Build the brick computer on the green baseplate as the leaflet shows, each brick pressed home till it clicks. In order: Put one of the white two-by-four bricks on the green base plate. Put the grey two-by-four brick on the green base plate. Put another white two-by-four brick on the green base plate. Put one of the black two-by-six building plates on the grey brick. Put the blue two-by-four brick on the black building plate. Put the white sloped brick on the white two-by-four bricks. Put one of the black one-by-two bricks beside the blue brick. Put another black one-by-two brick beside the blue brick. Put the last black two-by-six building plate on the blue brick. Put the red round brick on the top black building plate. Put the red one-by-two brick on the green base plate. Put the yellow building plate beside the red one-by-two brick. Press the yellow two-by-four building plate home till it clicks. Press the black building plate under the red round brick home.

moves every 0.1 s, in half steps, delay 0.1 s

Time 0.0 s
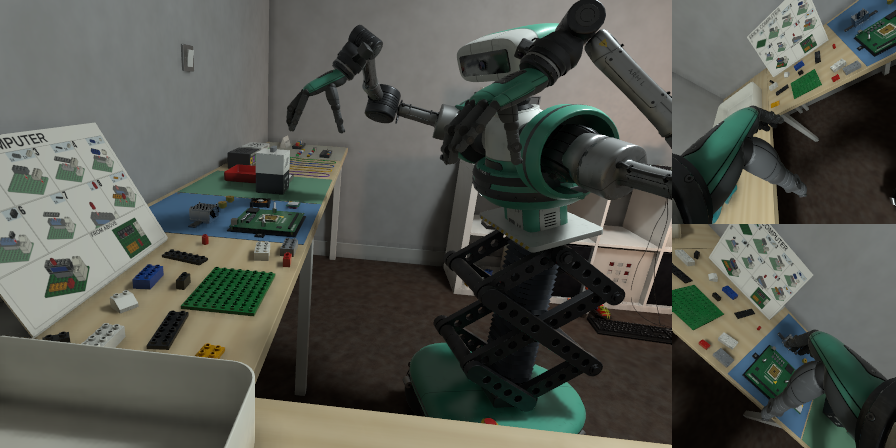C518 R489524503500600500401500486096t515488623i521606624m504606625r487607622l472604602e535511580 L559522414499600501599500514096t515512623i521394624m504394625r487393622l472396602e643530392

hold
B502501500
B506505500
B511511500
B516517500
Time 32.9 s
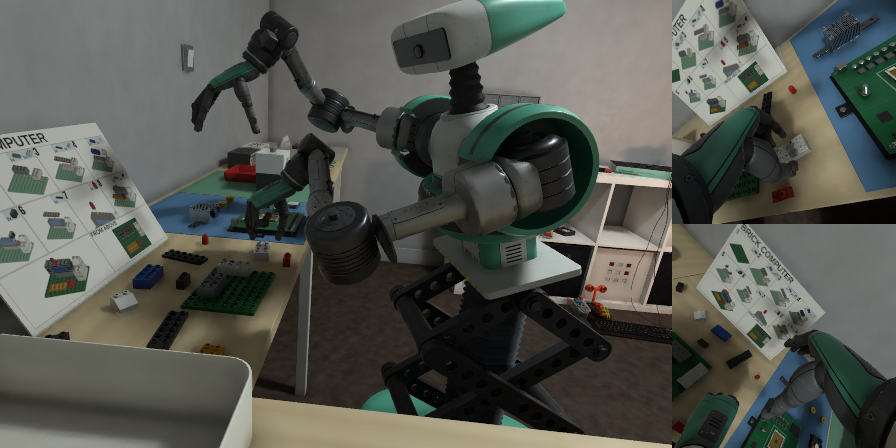C518 R444524472500600500401500486096t515488623i521606624m504606625r487607622l472604602e495517545 L463583467500600500599500510026t515481624i515425625m507457574r490460566l479461560e506554389

L495524493500498500500
L498528496
L500524500
L500514500
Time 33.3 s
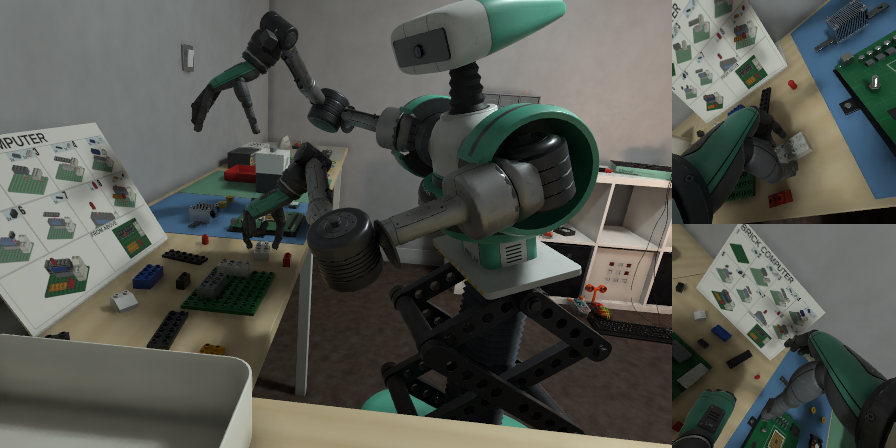C518 R444524472500600500401500486096t515488623i521606624m504606625r487607622l472604602e495517545 L462588466500600500599500512026t515481624i515425625m507457574r490460566l479461560e507556388

hold
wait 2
Lt500495500i500505500
hold
Li500505500
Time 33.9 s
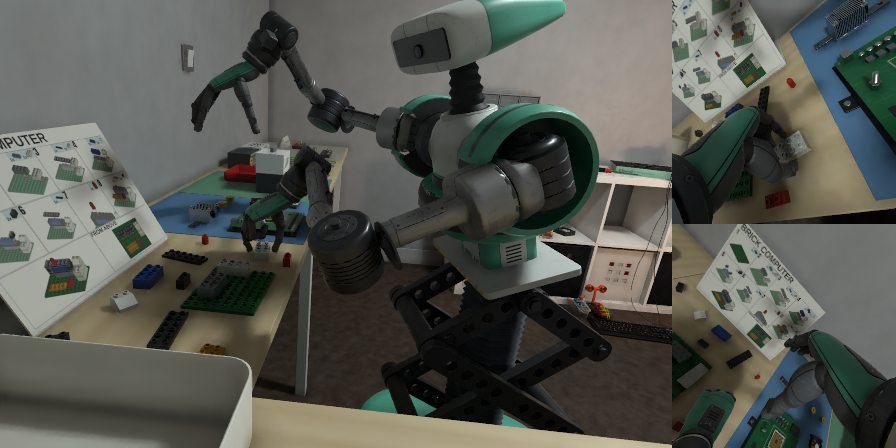C518 R444524472500600500401500486096t515488623i521606624m504606625r487607622l472604602e495517545 L462590466500600500599500512024t515480624i515426625m507457574r490460566l479461560e508556387

Lt500496500i500505500
Lt500496500i500505500
Lt500496500i500505500
Lt501493498i501507498
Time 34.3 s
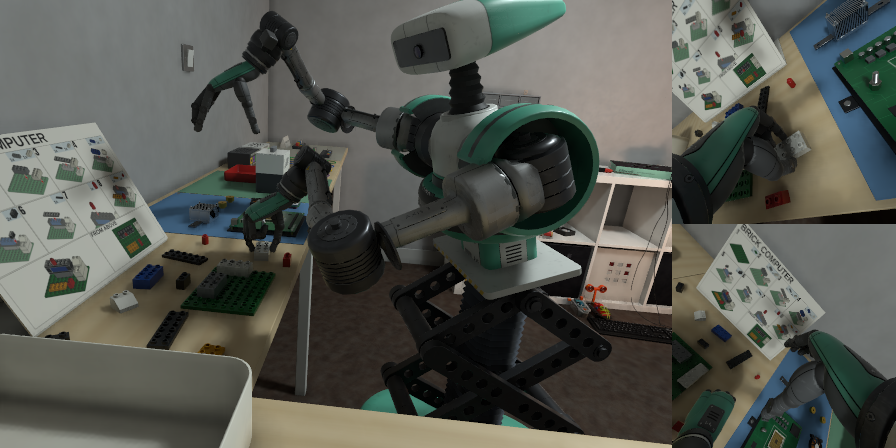C518 R444524472500600500401500486096t515488623i521606624m504606625r487607622l472604602e495517545 L462589466500600500599500512016t515476625i515431626m507457574r490460566l479461560e508556387

Lt502479494i503521493m500500498r500500497l500500498
Lt504466486i506533485m500500497
Lt504463484i506536483m500500497r500500497l501500497
L500490500500506500500t504462484i507536483m500500497r500500497l501499497
L501474498500514500500t504463484m500500497r500500497
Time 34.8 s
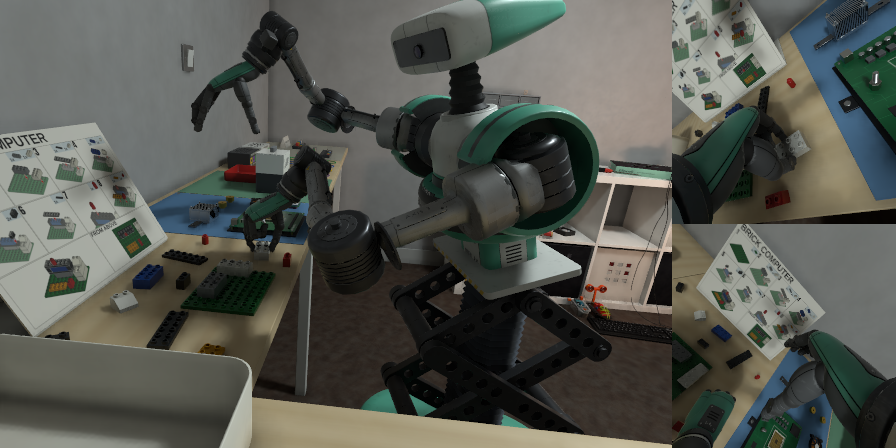C518 R444524472500600500401500486096t515488623i521606624m504606625r487607622l472604602e495517545 L462589466500600500599500511013t515473624i516433625m507456571r490460563l479461557e508556387

L498462495500524500500m500500497r500500497l500500498
L498462492500532500500m500500497r500500497l500500498e498476467
L498470487500538500500e500478459
L495474484502538501500m500500497r500499497l500499498
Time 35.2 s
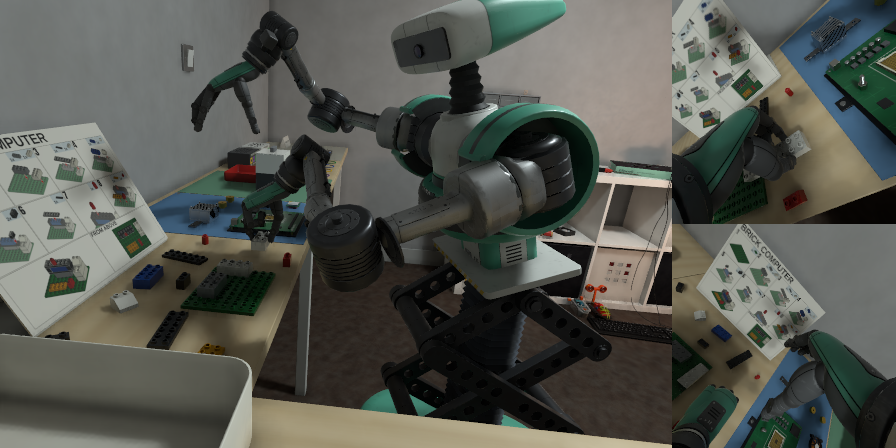C518 R444524472500600500401500486096t515488623i521606624m504606625r487607622l472604602e495517545 L462582465500600500600500492013t515473624i515433625m507456567r490460559l479460554e507553383

L495482481500538500500
L493484480500538500500
L493486480500538500500m500499498r499499499l500499498
L494490478502538501500
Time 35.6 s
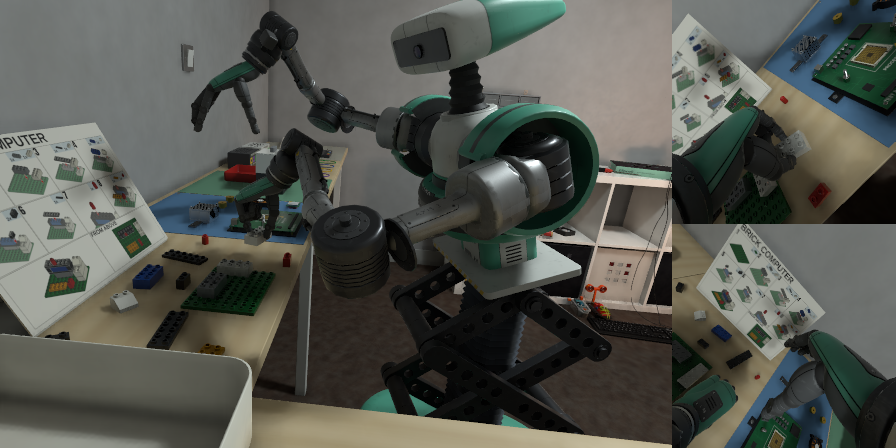C518 R444524472500600500401500486096t515488623i521606624m504606625r487607622l472604602e495517545 L460578460500600500593500464013t515473624i515433625m507456564r490459557l479459552e509551374

L492492477502538501500
L492494477500538500500r500498499
L492496477500538500500
L494498478500540500500
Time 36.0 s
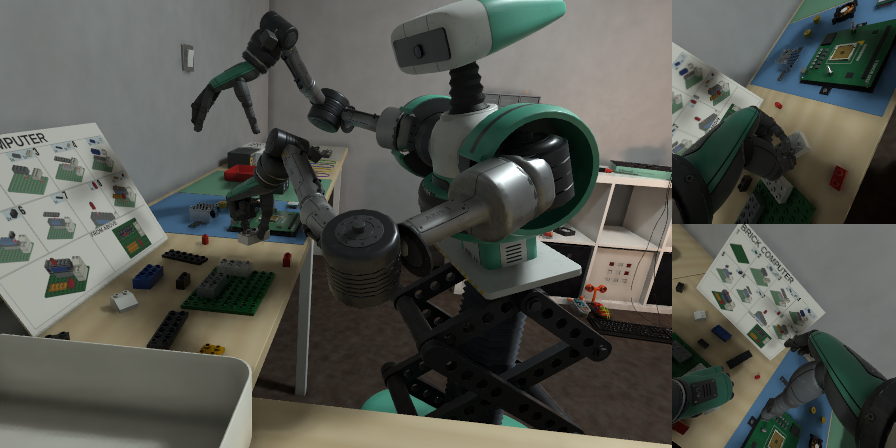C518 R444524472500600500401500486096t515488623i521606624m504606625r487607622l472604602e495517545 L459577456500600500579500439013t515473624i515433625m507455563r490457556l478458551e512550367

L494498478500540500500
L492498477500538500500e508490482
L492500477500538500500
L493500475500538500500
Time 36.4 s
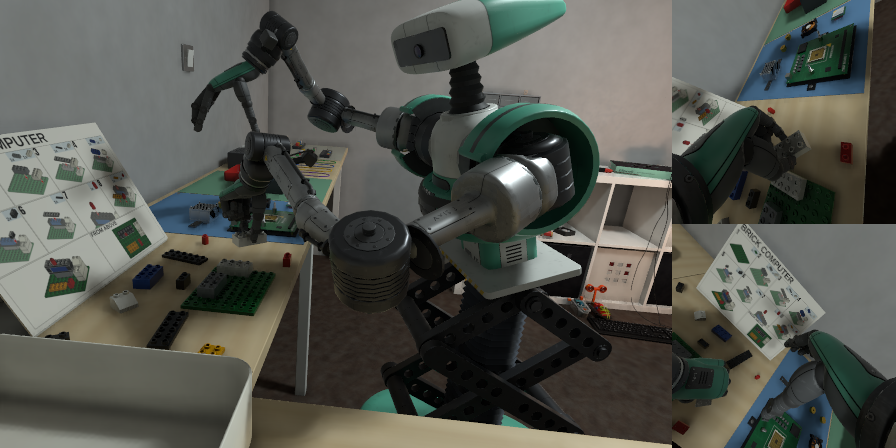C518 R444524472500600500401500486096t515488623i521606624m504606625r487607622l472604602e495517545 L458576451500600500559500419013t515473624i515433625m507455563r490457556l478458551e514549363

L493500475500538500500
L492500477500540500500
L493500475500540500500
L492500474500538500500
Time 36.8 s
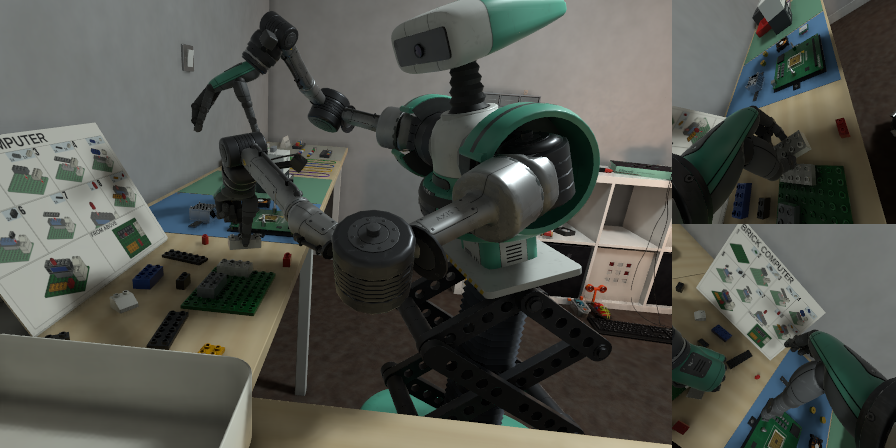C518 R444524472500600500401500486096t515488623i521606624m504606625r487607622l472604602e495517545 L456577446500600500533500406013t515473624i515433625m507455563r490457556l478458551e515548361

L491500472500538500500
L491502472500540500500
L492510474500536500500
L492518477500530500500
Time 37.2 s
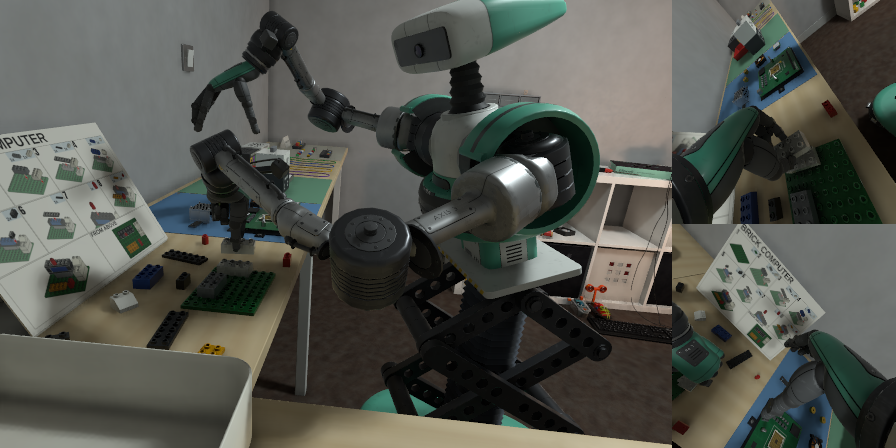C518 R444524472500600500401500486096t515488623i521606624m504606625r487607622l472604602e495517545 L454577440500600501506501400013t515473624i515433625m507455563r490457556l478458551e514548363

L497518485499522502500
L499510493
hold
hold
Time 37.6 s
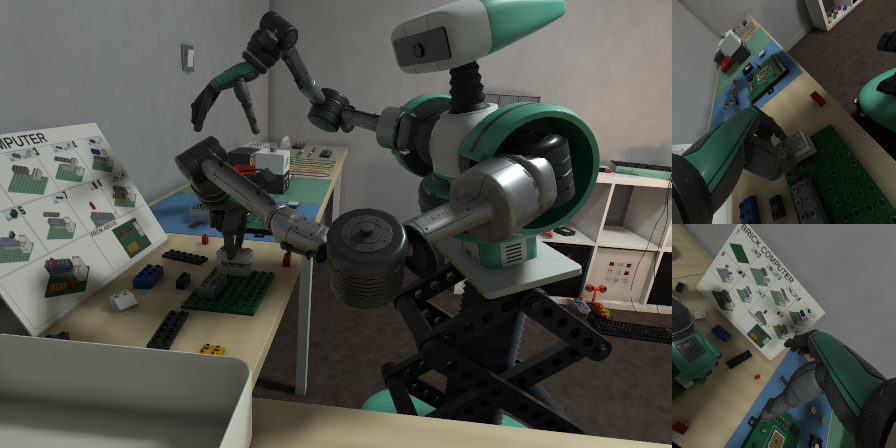C518 R444524472500600500401500486096t515488623i521606624m504606625r487607622l472604602e495517545 L454580437500600500493500400013t515473624i515433625m507455563r490457556l478458551e513549365

hold
L498502503499500497500
L497504505
L498506503499502497500
L502506501
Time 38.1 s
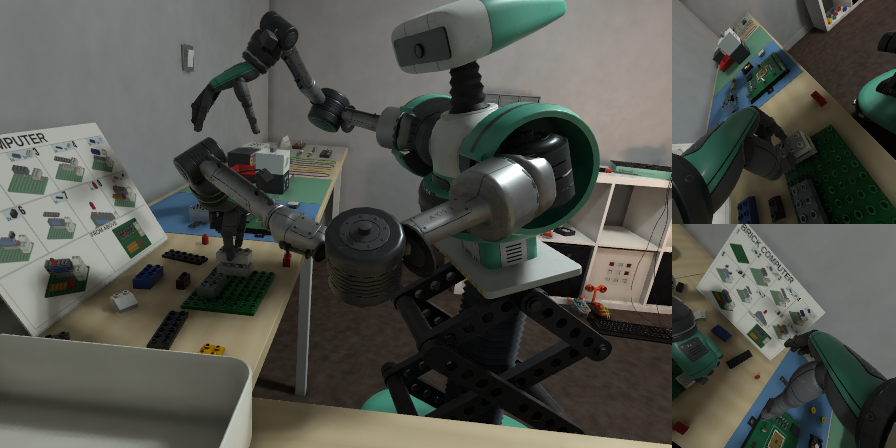C518 R444524472500600500401500486096t515488623i521606624m504606625r487607622l472604602e495517545 L453581438501600500493500400013t515473624i515433625m507455563r490457556l478458551e512549366

L502506501500500500500
L500504500
L500502500
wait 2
L500512500
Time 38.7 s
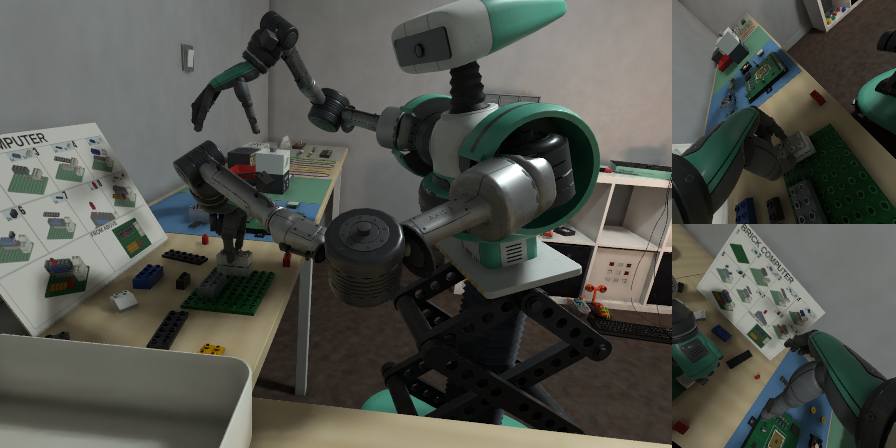C518 R444524472500600500401500486096t515488623i521606624m504606625r487607622l472604602e495517545 L453582438502600500492500400013t515473624i515433625m507455563r490457556l478458551e512549366

L500524500
L500532500
L500538500
L500534500
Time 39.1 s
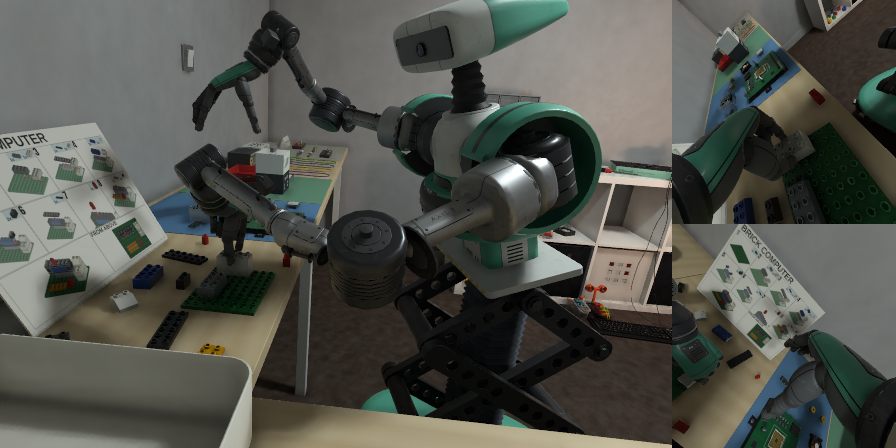C518 R444524472500600500401500486096t515488623i521606624m504606625r487607622l472604602e495517545 L453583438501600500493500400013t515473624i515434625m507455563r490457556l478458551e513550366

L500530500
L498516499
L498504499
L500502500
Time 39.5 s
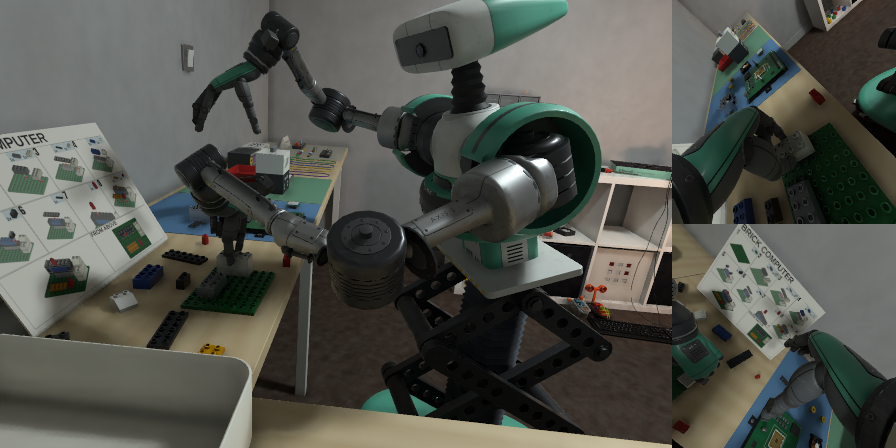C518 R444524472500600500401500486096t515488623i521606624m504606625r487607622l472604602e495517545 L453583438501600500492500400014t515473624i515434625m507455563r490457556l478458551e513550366

hold
hold
hold
Lt503471489i505528489
Lt501490498i502510498
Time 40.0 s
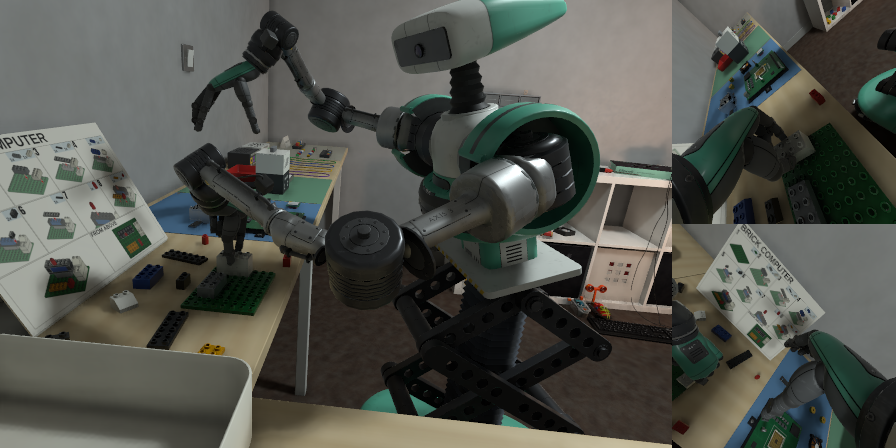C518 R444524472500600500401500486096t515488623i521606624m504606625r487607622l472604602e495517545 L453583438501600500492500400014t515474624i515434625m507455563r490457556l478458551e513550366

Lt500501500i500499500
Lt500501500i500499500
Lt500501500i500498500
Lt500502500i500498500
Lt500506500i500495500m500500502r500501501l500501501
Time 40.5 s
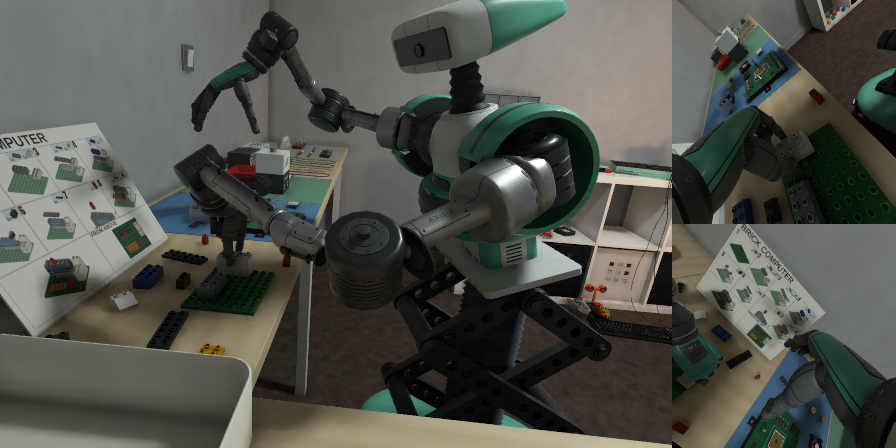C518 R444524472500600500401500486096t515488623i521606624m504606625r487607622l472604602e495517545 L453584438502600500492500400018t515476624i515431625m507455563r490457556l478458551e513550366

Li500495500m500501506r500500503
Lt500503500r500501505l500501504
Li500500501m499500506r500503505l501501503
L500494500t500499500i500501500m499500506r500502506l501501506
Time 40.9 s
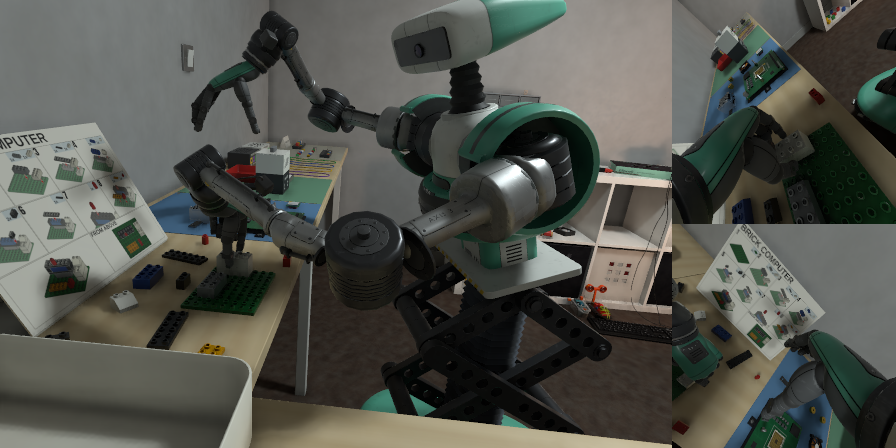C518 R444524472500600500401500486096t515488623i521606624m504606625r487607622l472604602e495517545 L453584438502600500492500400025t515481624i515426625m507456568r490458560l478460553e513550366

L499474497500496500500i500501500r500500503e498484492
L499454490500488500500m500500502r500499503l500501504
L494454474500476500500m500500501r500500502l500500502
L489464455500468500500m500500501
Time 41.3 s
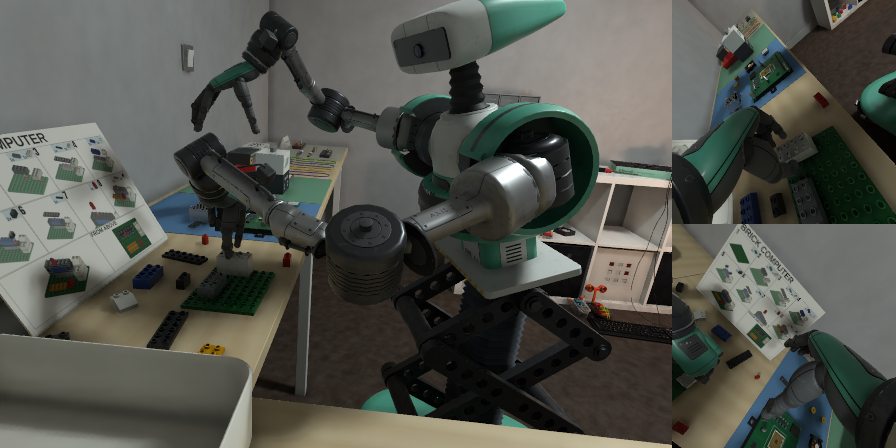C518 R444524472500600500401500486096t515488623i521606624m504606625r487607622l472604602e495517545 L453577437501600500499500400024t515480624i515427625m506456573r490459564l478461559e512548365

L487480442500466500500r500501501
L485494441502466501500
L487510449502472501500
L489516462500480500500
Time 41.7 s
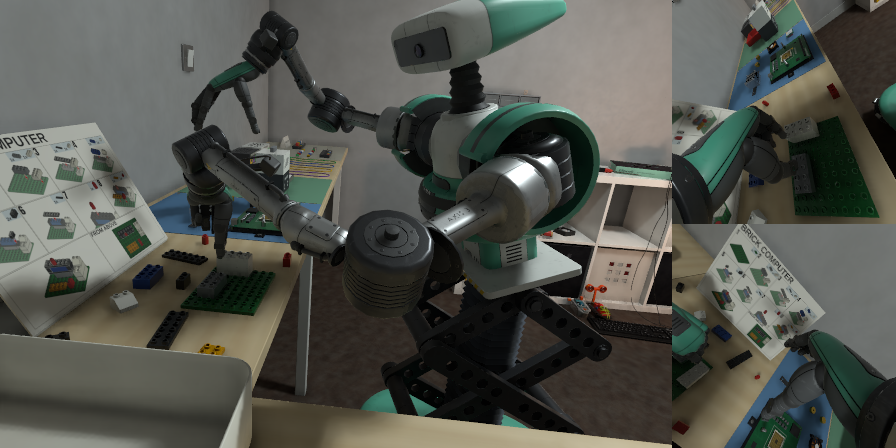C518 R444524472500600500401500486096t515488623i521606624m504606625r487607622l472604602e495517545 L450574425501600501523501403023t515480624i515427625m506457574r490460566l478461559e518547356

L496512479500488500500
L498504495
hold
hold
hold
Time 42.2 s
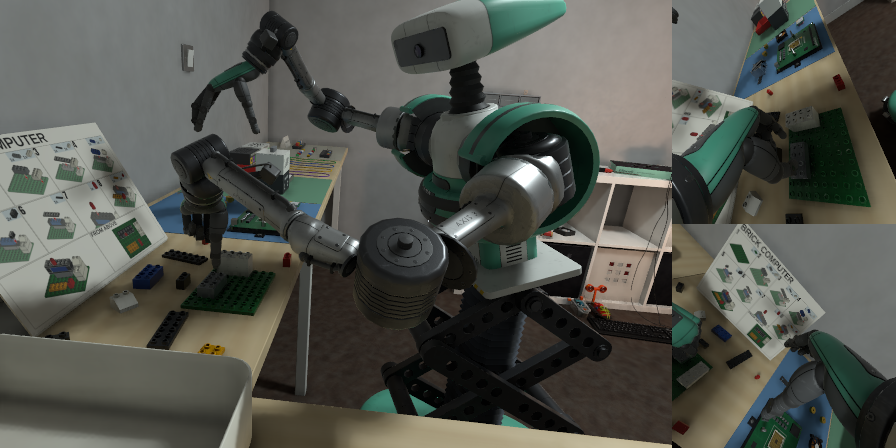C518 R444524472500600500401500486096t515488623i521606624m504606625r487607622l472604602e495517545 L449576421501600501530501405023t515480624i515427625m506457574r490460566l478461559e521548352

Lt500503501i500495501
Lt500513502i500485502
Lt500524501i500475500
Lt500527498i500475498
Lt500519497i500483497
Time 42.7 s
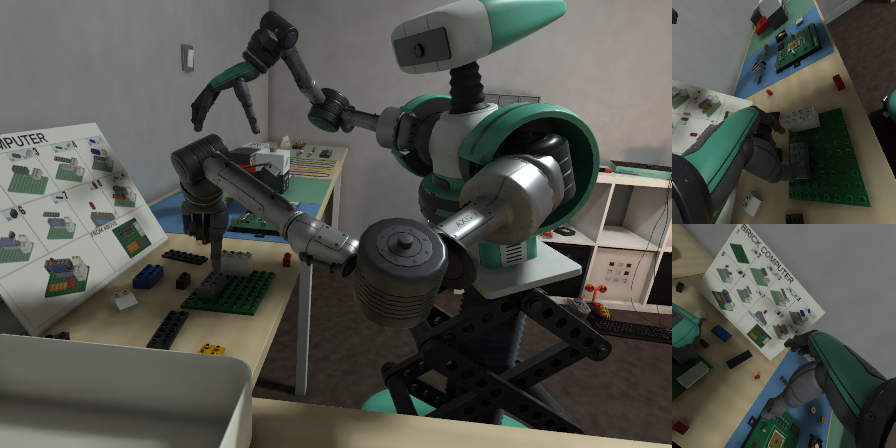C518 R444524472500600500401500486096t515488623i521606624m504606625r487607622l472604602e495517545 L449576421501600501530501405044t515493626i515411627m506457574r490460566l478461559e521548353

hold
hold
hold
hold
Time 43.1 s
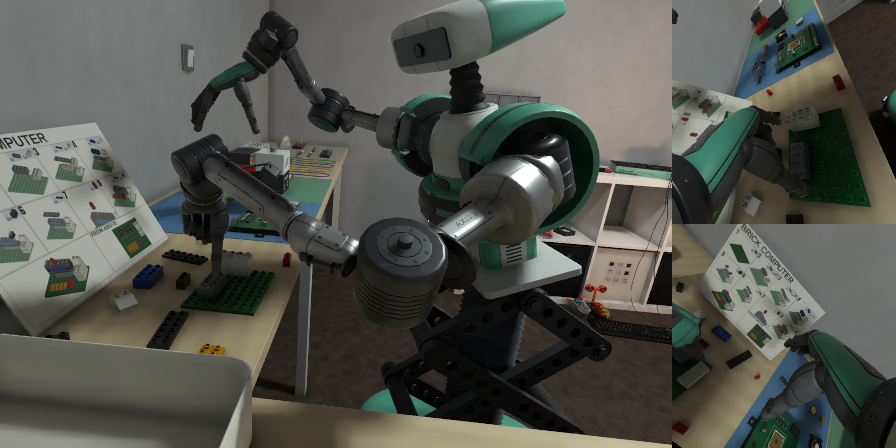C518 R444524472500600500401500486096t515488623i521606624m504606625r487607622l472604602e495517545 L449576421501600501530501405071t515512623i515395624m506457574r490460566l478461559e521548353

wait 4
L495502481500486500500t500491501i500511502
L491502463499472502500t500485501i500516500
L491502456499466502500t500485499i500516496e528492467
L490504460500464500500t500489494i500512489e527492469
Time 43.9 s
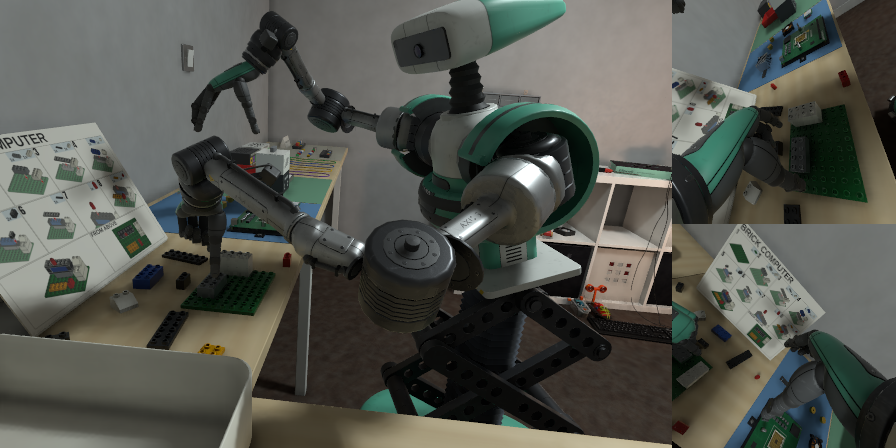C518 R444524472500600500401500486096t515488623i521606624m504606625r487607622l472604602e495517545 L448577417500600501540501408058t515504624i515405625m506457574r490460566l478461559e523548350

L490502465502464501500t500489487i501512484
L491504467502464501500t500489485i501511488
L491502467500464500500t501490488i502510493
L494502467499462502500t501488494i501509499
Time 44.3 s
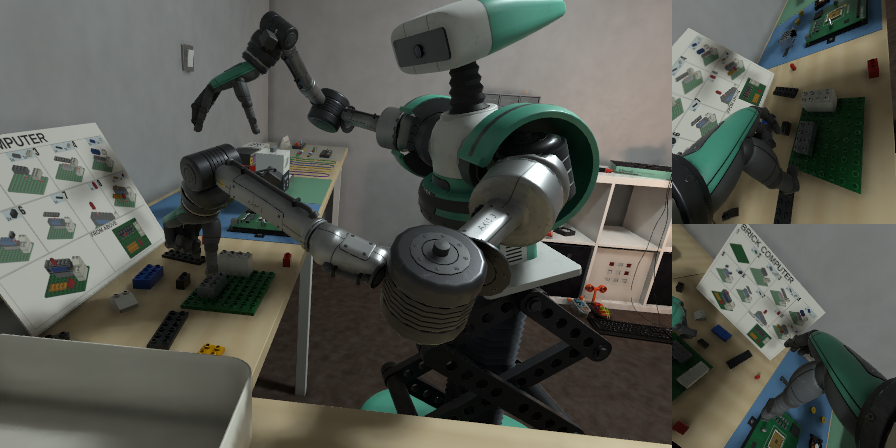C518 R444524472500600500401500486096t515488623i521606624m504606625r487607622l472604602e495517545 L446577409499600502562502422032t516487613i516423609m506457574r490460566l478461559e529547344

L494502469499462502500i501505500
L493504471500464500500t501493499i501505500
L492504470500464500500t500498499i500502499
L492506470499464502500t500497498i501508496m500500498r500500498l500500499
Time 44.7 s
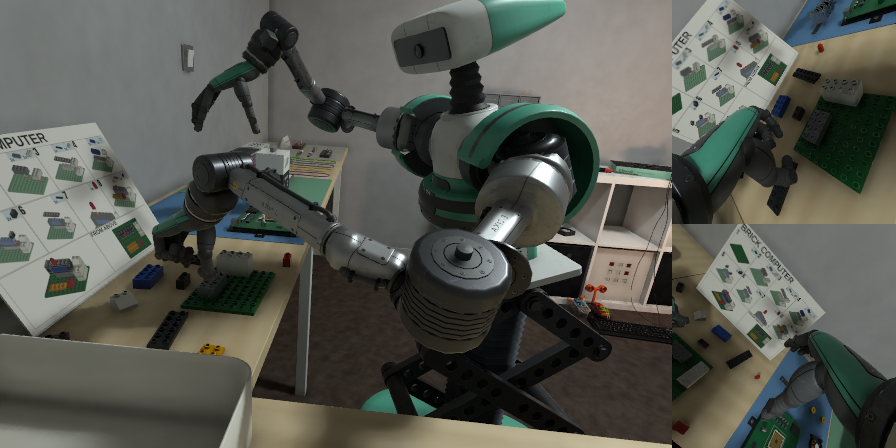C518 R444524472500600500401500486096t515488623i521606624m504606625r487607622l472604602e495517545 L445578402498600501581502442017t517476607i517431608m506457574r490460566l478461559e533546341

L492506470499464502500t500502500i500502500m500500501r500500501l501500500
L493508471502464501500t501498500m500500501r500500501
L493512471502462501500t501496499i501503500m500499500r500499500
L493516471500462500500t501487496i502511495m500500497r500500497l500500498e507498495
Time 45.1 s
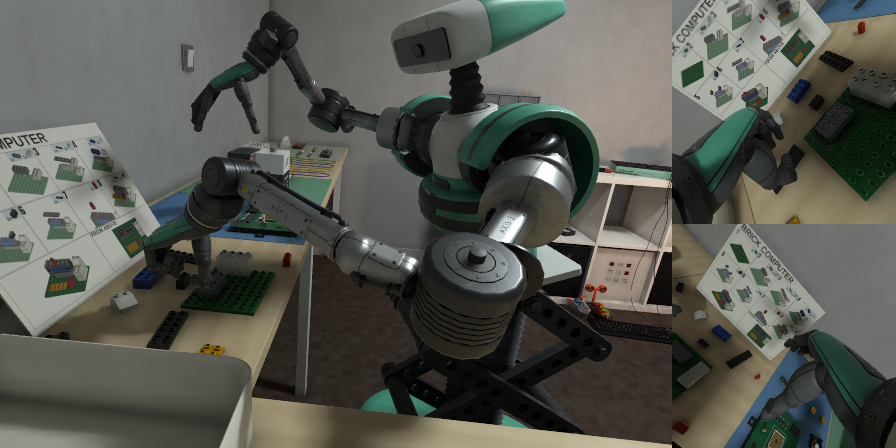C518 R444524472500600500401500486096t515488623i521606624m504606625r487607622l472604602e495517545 L443579396497600501594503466014t517475606i518435607m506457574r490460566l479461559e535546339

L493522471499464502500t500500501i499500500m500500501r499500500l500500501
L494528474499464502500t500502502i499495502m500500501r500500501l500500501
L495538484500468500500m500500502
L498536492500476500500
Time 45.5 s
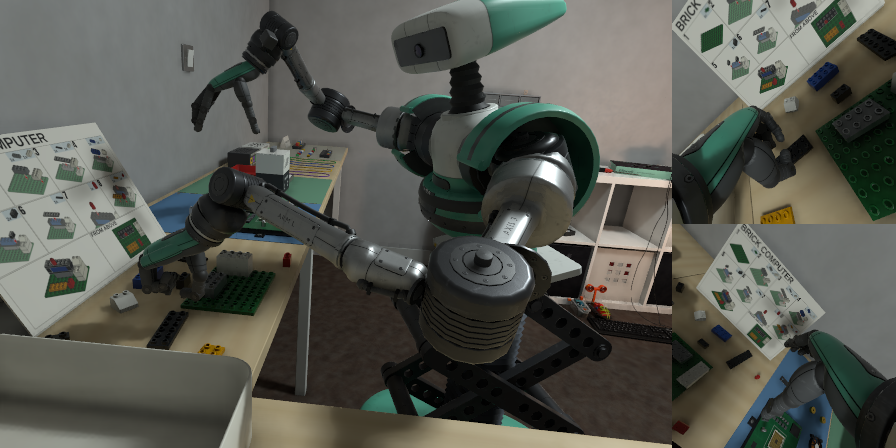C518 R444524472500600500401500486096t515488623i521606624m504606625r487607622l472604602e495517545 L442584389496600500600504492008t518470606i518437607m506457574r490460566l479461559e537547338

L499524497500488500500
hold
hold
hold
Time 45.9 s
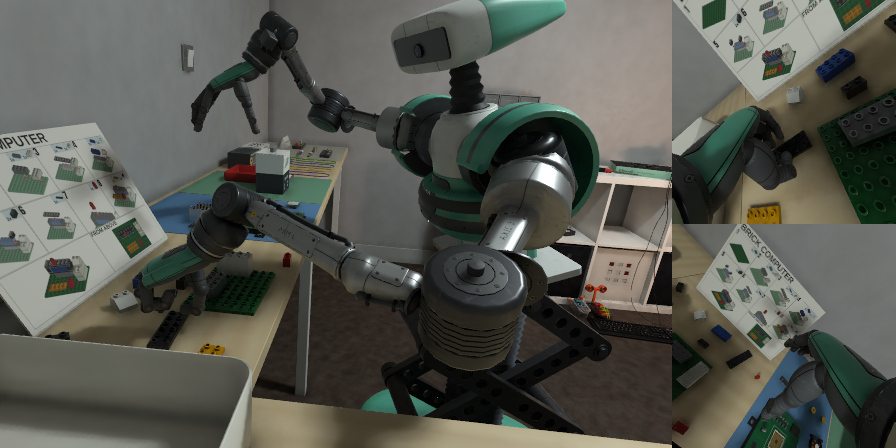C518 R444524472500600500401500486096t515488623i521606624m504606625r487607622l472604602e495517545 L442589388496600500600504503011t518471607i518434608m506457574r490459566l479461560e537549339

L499500490500498500500
L497504480500496500500
L497512480
L500518488500498500500
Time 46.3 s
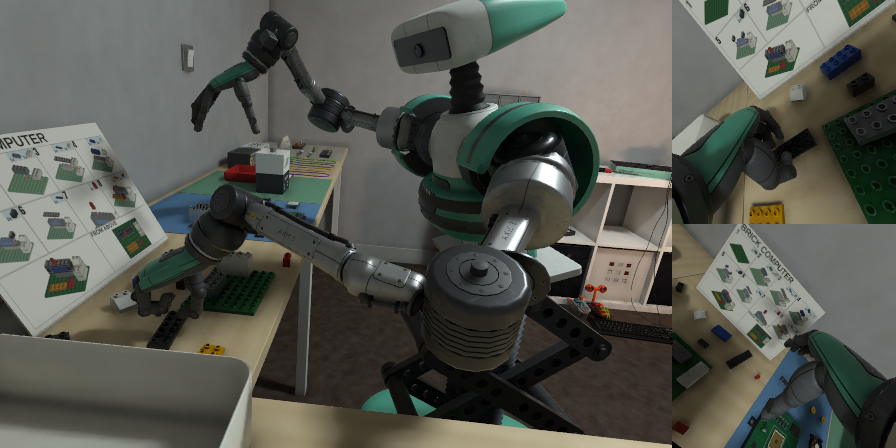C518 R444524472500600500401500486096t515488623i521606624m504606625r487607622l472604602e495517545 L441590386496600500600504505011t518471607i518434608m506457574r490459566l479461560e537549339

L500520496
L500518500
L500512500
L500504500
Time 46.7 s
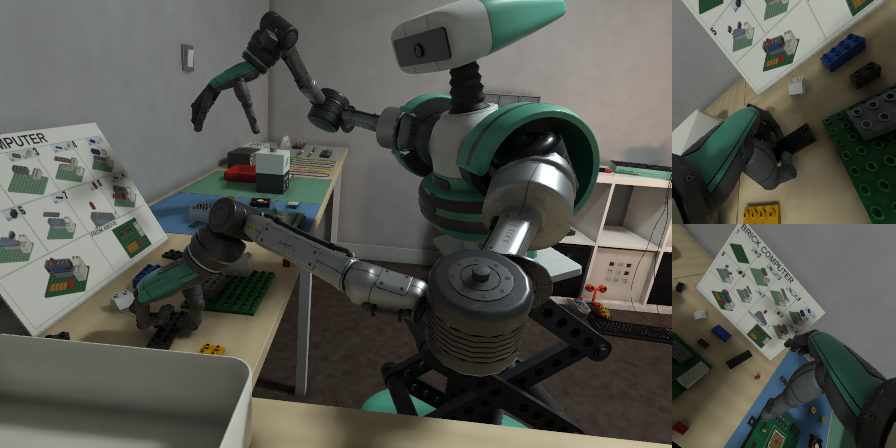C518 R444524472500600500401500486096t515488623i521606624m504606625r487607622l472604602e495517545 L441594385496600500600504506011t517471606i518434608m506457574r490459566l479461560e538550339

hold
hold
Lt500495500i500505500
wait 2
Lt500499499i500502499
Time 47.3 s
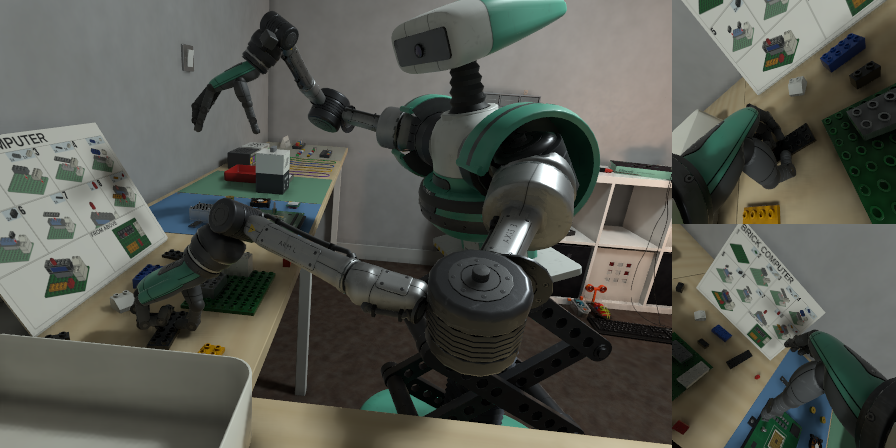C518 R444524472500600500401500486096t515488623i521606624m504606625r487607622l472604602e495517545 L441594385496600500600504506008t517469606i518436608m506457574r490459566l479461560e538551339

Lt501496498i501505497m500500497r500500498l500500498
Lt501492496i501508495r500500497
L502490501m500500497l501500497
L502466504500502500500t501491497i501509496m500500497r500500497
L506444522499504502500t501492497i501508497m500500497r500500497l501500498
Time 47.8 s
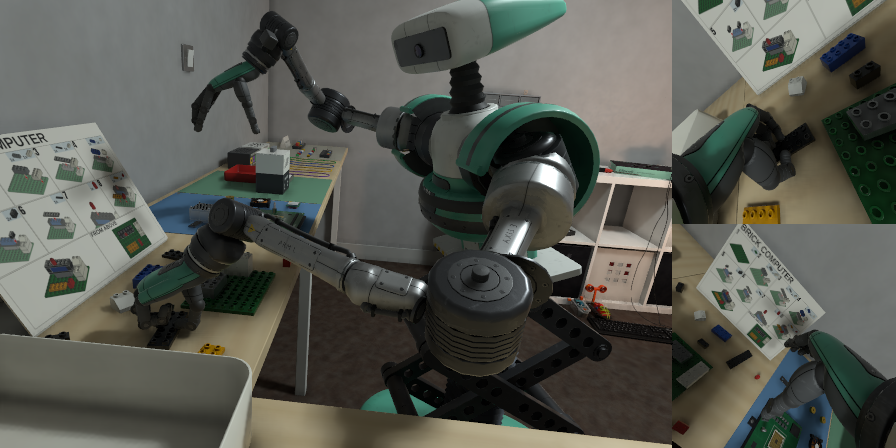C518 R444524472500600500401500486096t515488623i521606624m504606625r487607622l472604602e495517545 L441594385496600500600504506007t517469606i518437607m506457571r490459564l479461558e538550339

L513440551500506500500t501495498i501505498m500500497l500500498e477482508
L518454577500510500500t501496498i501504498m500500497r500500497l500500498
L521472592498512499500m500500497l500500498
L524490596500510500500m500500497r500499497l500499498
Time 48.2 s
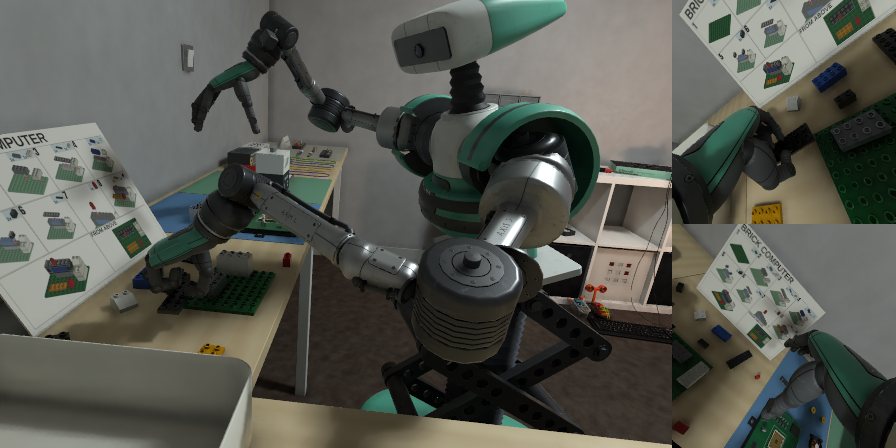C518 R444524472500600500401500486096t515488623i521606624m504606625r487607622l472604602e495517545 L443583394496600500600504501007t517469606i518437608m506457568r490460561l479460555e534548340

L523498593500508500500t500496498l500499498
L519508575500508500500m500499498
L513518551r499499499l500499499
L508520527l500499499
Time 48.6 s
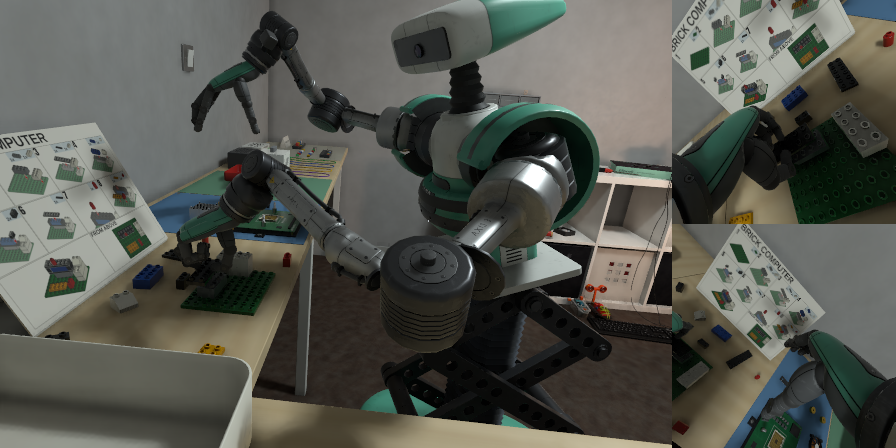C518 R444524472500600500401500486096t515488623i521606624m504606625r487607622l472604602e495517545 L447582414496600500600504494007t518469606i518437608m506456565r490459558l479459552e527551348

hold
hold
hold
L500500500
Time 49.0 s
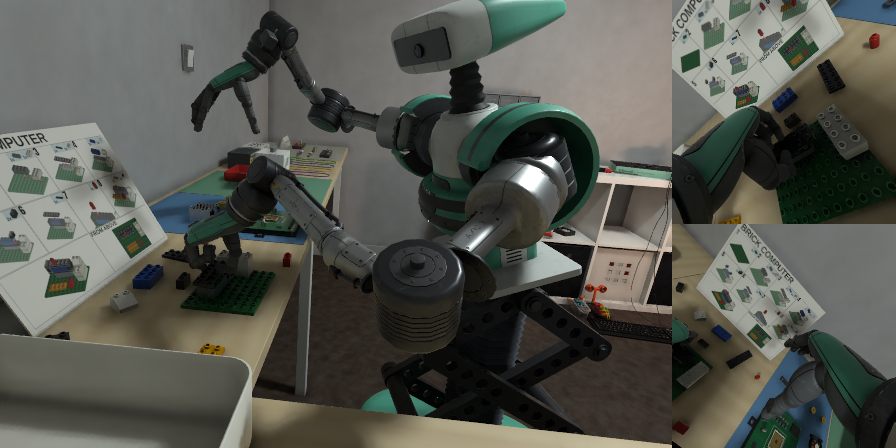C518 R444524472500600500401500486096t515488623i521606624m504606625r487607622l472604602e495517545 L448585417496600500600504493007t518469606i518437608m506456564r490458557l478458552e526552349

L500500500500502500500
L502502501499504497500
L501504503500504496500
L499506502
L500506500
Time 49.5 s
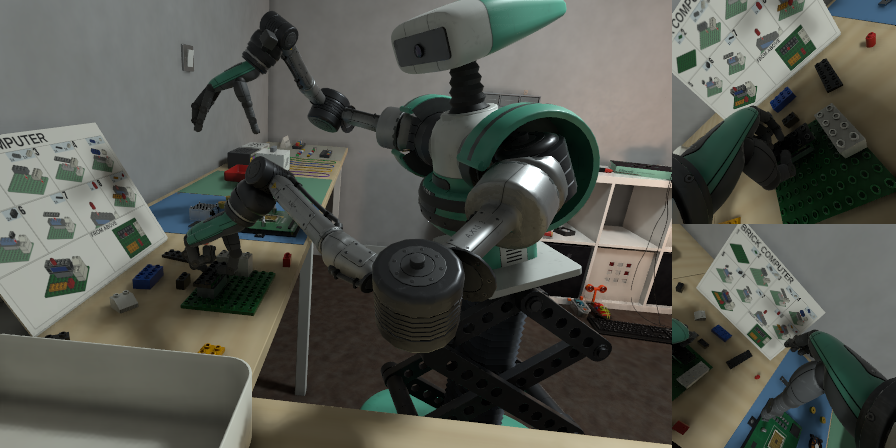C518 R444524472500600500401500486096t515488623i521606624m504606625r487607622l472604602e495517545 L448586417497600500600503491007t518469606i518437608m506456564r490458557l478458552e526552349

L500506500
L500506500
hold
hold
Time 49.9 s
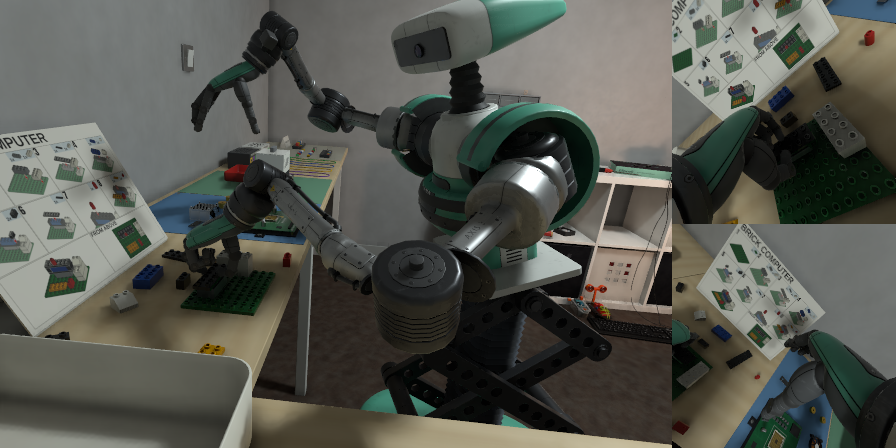C518 R444524472500600500401500486096t515488623i521606624m504606625r487607622l472604602e495517545 L448587418498600500600502491007t518469606i518437608m506456564r490458557l478458552e526553350

L500512500499500493500i500504499r500499499e495494502
L500524500500500488500
L500532500498500487500t500495498
L500538500497500489500t501494498i501506499m500499499
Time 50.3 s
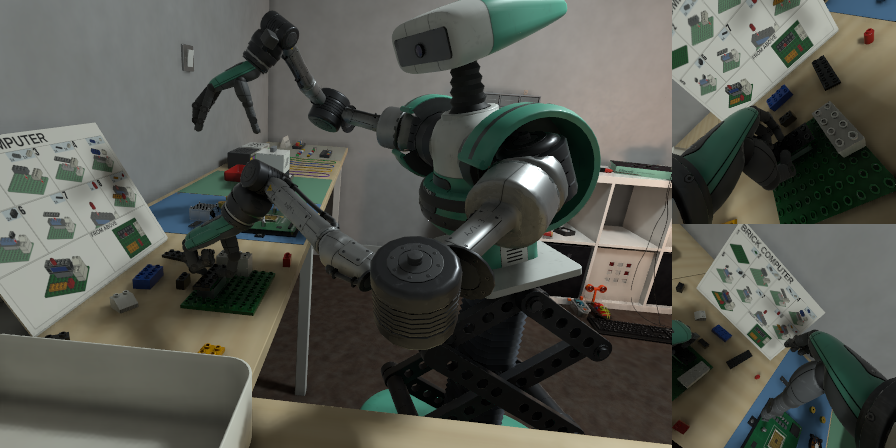C518 R444524472500600500401500486096t515488623i521606624m504606625r487607622l472604602e495517545 L448587418501600500600499491007t517469606i518437607m506456564r490457557l478458552e525552350

L500536500499500497500i501507498
L501534498501500507500t501492498i501508498
L503534499500500512500t501491497i501508498
L501530498500500509500i501509498l500500499
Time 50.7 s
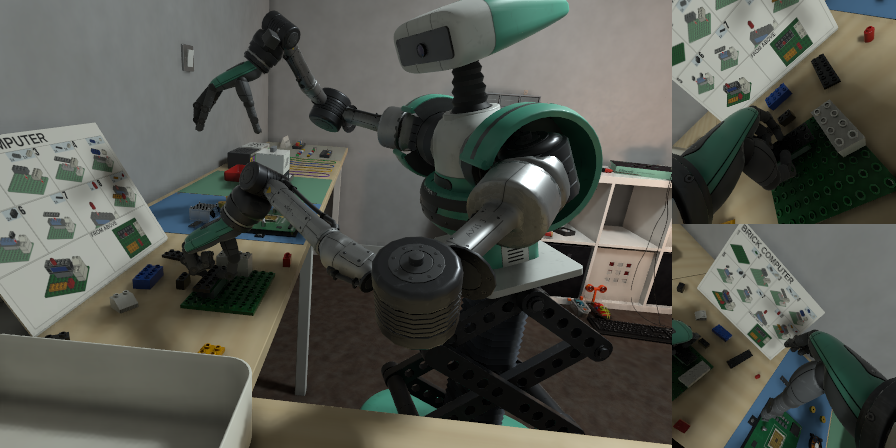C518 R445524472500600500401500486096t515488623i521606624m504606625r487607622l472604602e495517545 L448588418499600501600501491008t517469605i518437606m506455563r490457557l478458551e526553350

L500516500
L498502499498500495500
L498500499
L500500500499500497500
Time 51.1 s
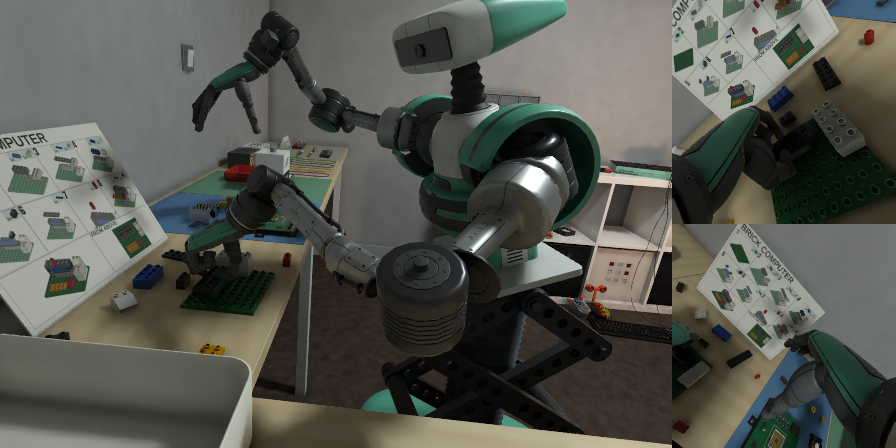C518 R444524472500600500401500486096t515488623i521606624m504606625r487607622l472604602e495517545 L448588418496600501600504491008t517469605i518437607m506455563r490457556l478458551e527553349

hold
hold
Lt501492497i501507497
Lt501495498i501505498
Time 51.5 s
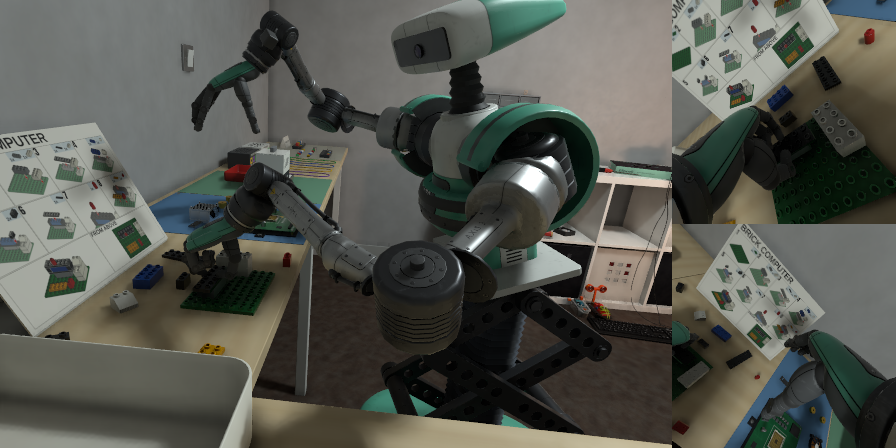C518 R444524472500600500401500486096t515488623i521606624m504606625r487607622l472604602e495517545 L448588418497600500600503491008t517469606i518437608m506455563r490457556l478458551e526553349

Lt500498499i500502499
Lt500501500i500499500
Lt500502500
L500502500t500503500i500498500
Lt500503501i500497500
Lt499504501i499495500
hold
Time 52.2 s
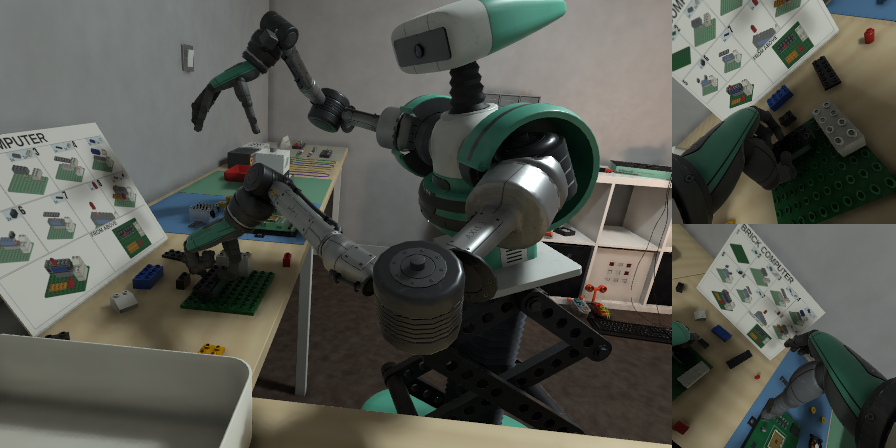C518 R444524472500600500401500486096t515488623i521606624m504606625r487607622l472604602e495517545 L448588418497600500600503491011t517471606i518435607m506455563r490457556l478458551e526553349

L500500500t500504501i499497501
L500496500t500503500
L500488500i500500501
L500480500i500501500m500501502r500501501l500501501
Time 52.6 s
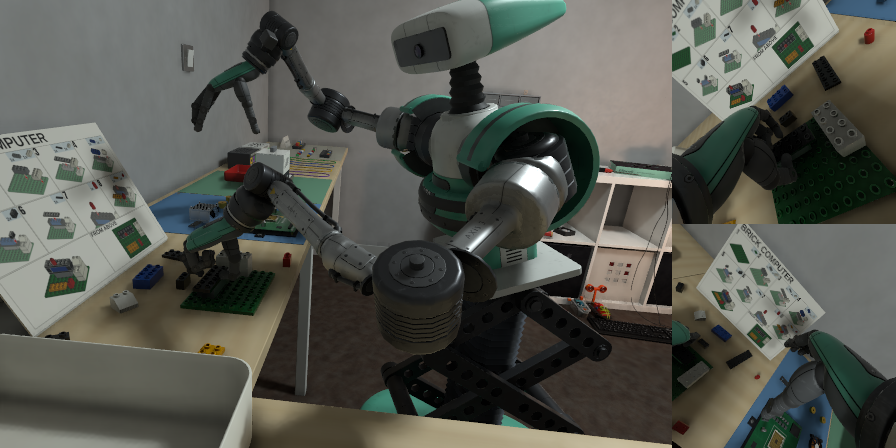C518 R444524472500600500401500486096t515488623i521606624m504606625r487607622l472604602e495517545 L448588418498600500600502491017t517475606i517431608m506455563r490457556l478458551e526553349

L500478500t500499500m500501505r500502504
Lm500500506r500501504l500501504
Lm500500506r500502504
Lm500500505r500501506l501501506
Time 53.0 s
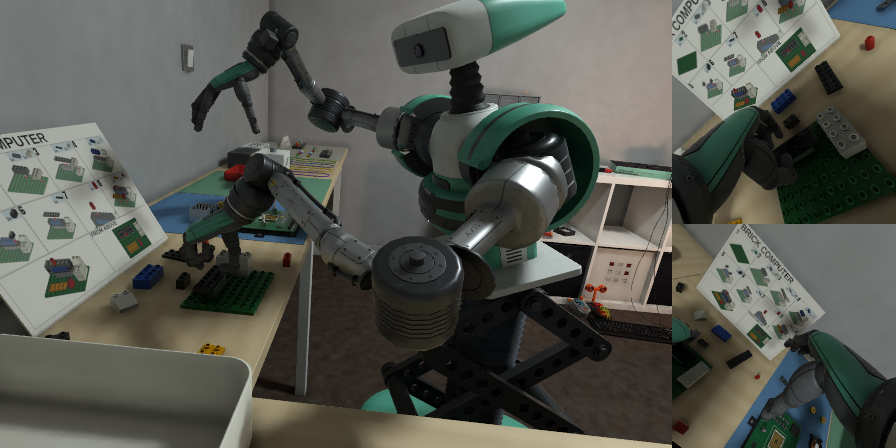C518 R444524472500600500401500486096t515488623i521606624m504606625r487607622l472604602e495517545 L448584418497600500600503491016t517475606i517432608m506455568r490459560l478460553e526552349

Lm500501505l501500503
L497496501t500498501i500502500r500500504l501501504
L479488509500498500500t500498500i500503499
L453482517500496500500i500501500
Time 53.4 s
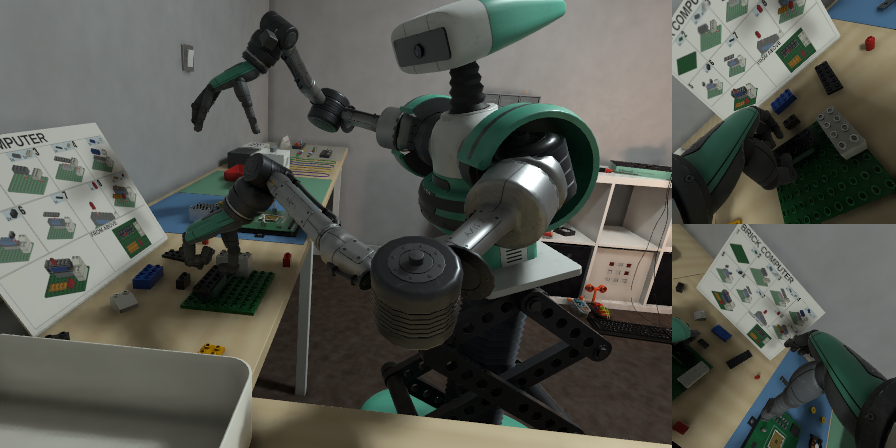C518 R444524472500600500401500486096t515488623i521606624m504606625r487607622l472604602e495517545 L447584418497600500600503491013t517473607i517433608m506456574r490460566l479461558e525552349

L425488526500494500500
L405496533499492502500e443486569
L400502538499490502500e445482577
L406504536501490503500
